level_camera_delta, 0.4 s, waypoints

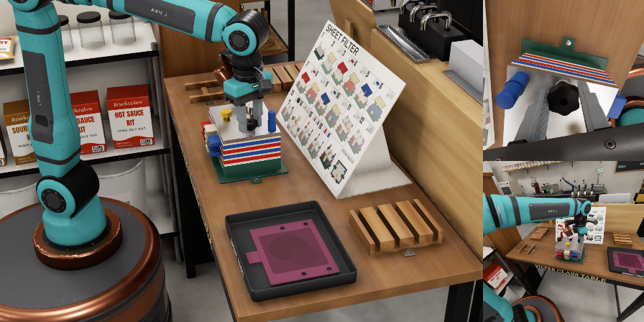R -13 762 1399, 0 100 0, -78 0 -63, 34. Camera 897, -2 52 85, 100 4 0

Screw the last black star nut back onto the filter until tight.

R500500501500617500466
